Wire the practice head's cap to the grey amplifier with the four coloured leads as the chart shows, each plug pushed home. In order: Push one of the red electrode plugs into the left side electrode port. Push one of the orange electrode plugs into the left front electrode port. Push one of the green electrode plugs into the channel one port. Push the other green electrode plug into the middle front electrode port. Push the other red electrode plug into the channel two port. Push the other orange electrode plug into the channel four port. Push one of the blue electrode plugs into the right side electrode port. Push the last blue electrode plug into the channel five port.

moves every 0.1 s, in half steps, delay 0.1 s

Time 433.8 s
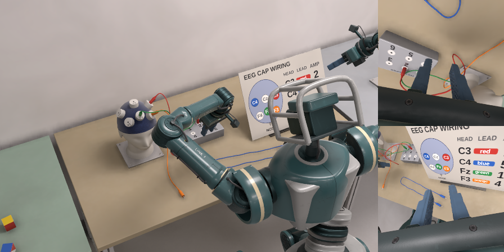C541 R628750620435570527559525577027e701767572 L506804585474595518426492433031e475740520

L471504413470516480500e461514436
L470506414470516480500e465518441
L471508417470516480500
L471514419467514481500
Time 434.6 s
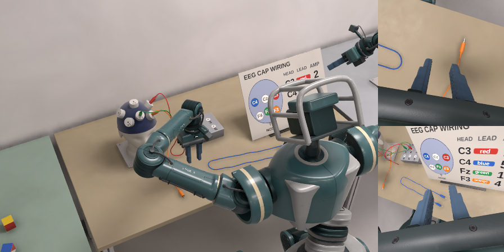C541 R628750620435570527559525577027e701767572 L493809552502597477411491456031e461750497

L462544448468510479500
L462550457468508479500e493528501
L465556471470508480500e497526516
L471560491477506483500
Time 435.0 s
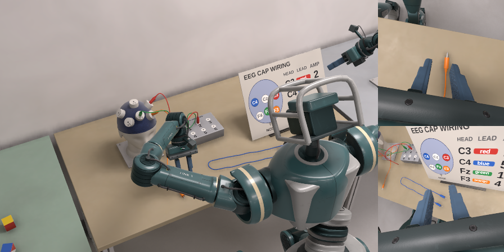C541 R628749620435570528559524577027e701767572 L485819541515588455407497463031e458757494

L481558507485504489500
L491536509491502496500
hold
L500500500
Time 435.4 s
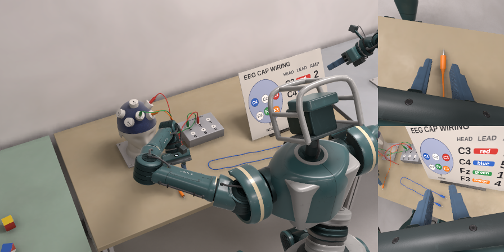C541 R628750620435571527559524577027e701767572 L482829542520581445406500466031e459762501

hold
L499504497
L498522486502500501500
L495540472503500499500
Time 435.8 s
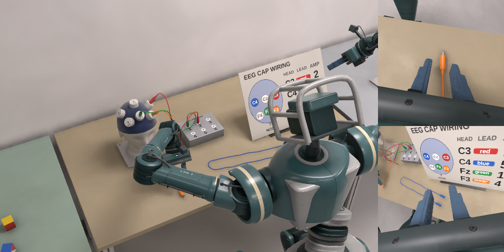C541 R628750620435571527559525577027e701767572 L482829541519582446406499466031e459762501

L495540478
L498526490
L500512500
hold
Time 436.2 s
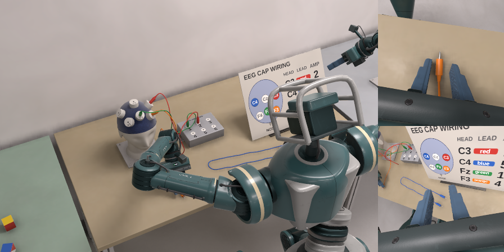C541 R628750620435571527559525577027e701767572 L481836537520582447406500466031e457766497

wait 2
L502502501
L504504502
L504506502
L501506503
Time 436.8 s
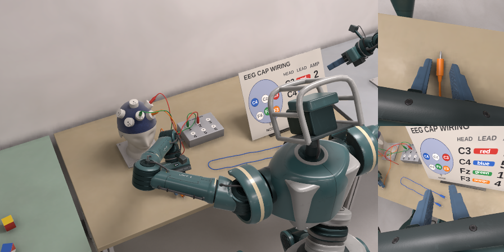C541 R628750620435571527559524577027e701767572 L481837538520582447406500466031e457766498

L499506502
L500506500
L500506500
L500508500
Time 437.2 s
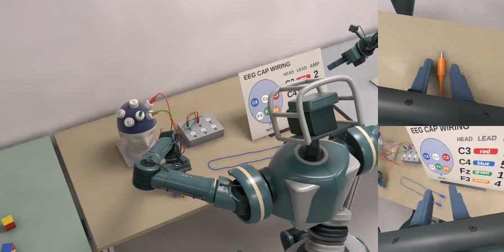C541 R628750620435571527559524577027e701767572 L482838538520582447406500466031e457766498

L500500500
hold
hold
hold
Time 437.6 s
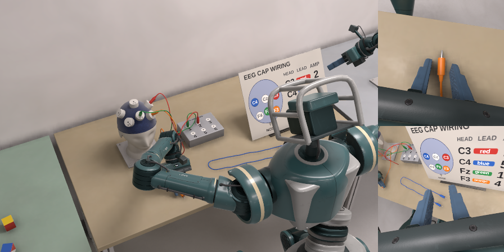C541 R628750620435571527559524577027e701767572 L482838538520582446406500466031e457766498

hold
hold
L500502500
L500502500500500500469
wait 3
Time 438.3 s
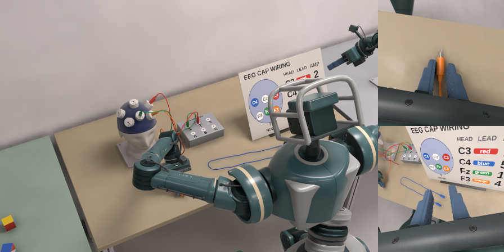C541 R628750620435571527559524577027e701767572 L481838538519582446406500466015e457766498

hold
hold
hold
hold
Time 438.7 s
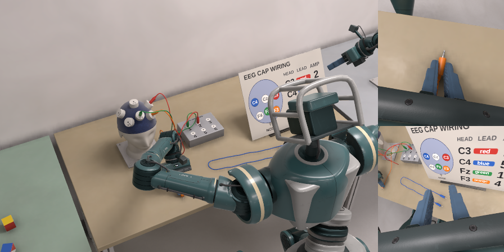C541 R628750620435571528559524577027e701767572 L481838538519582446406500466011e457766498

hold
L503462499503500503500
L505422502507500508500
L514414513515496515500
L525432522521494522500
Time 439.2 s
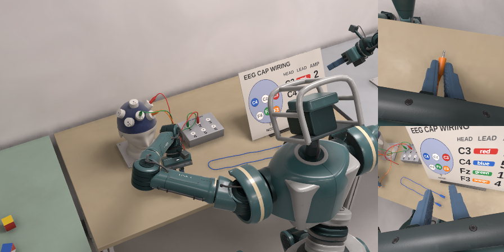C541 R628750620435571527559524577027e701767572 L482828538516585450406498465011e457763496

L534444533524492524500
L536448536526492525500e510460507
L537452539526492525500e513458515
L538454541527490523500e515460520
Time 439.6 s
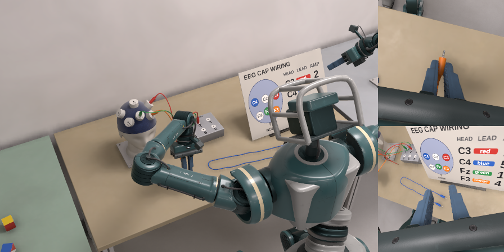C541 R628750620435571527559524577027e701767572 L489816545502594467410487459011e458756495

L538458548528490521500
L538462552527490523500
L537468558527490523500
L533474563528488521500
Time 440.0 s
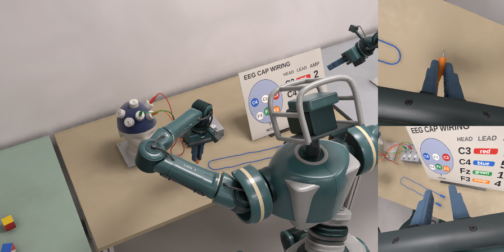C541 R628750620435571528559524577027e701767572 L497808556487598486416481449011e462748501

L531480569529488519500
L527486571528490521500e536472551
L525494577528490521500e542472554
L521500580528488521500
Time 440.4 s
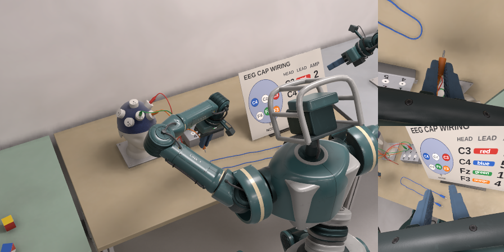C541 R628750620435571528559524577027e701767572 L504804571472596504424480439011e469741511

L516502582530488520500
L511502584530488520500
L504496585529490519500
L496488588529490519500
